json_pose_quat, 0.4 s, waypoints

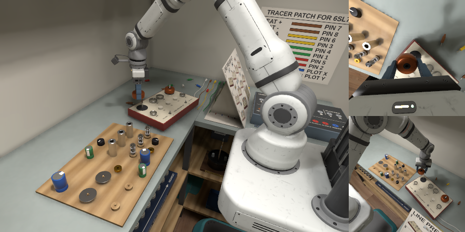R 605 -161 136, 0 1 -100, 56 -83 -1, 55. Base. Camera 174 556 537, 29 -80 -52, -93 -37 6
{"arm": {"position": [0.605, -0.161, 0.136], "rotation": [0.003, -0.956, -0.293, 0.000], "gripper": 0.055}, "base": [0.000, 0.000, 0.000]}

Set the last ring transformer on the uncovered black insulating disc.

{"arm": {"position": [0.605, -0.196, 0.125], "rotation": [0.001, -0.956, -0.293, 0.000], "gripper": 0.045}}
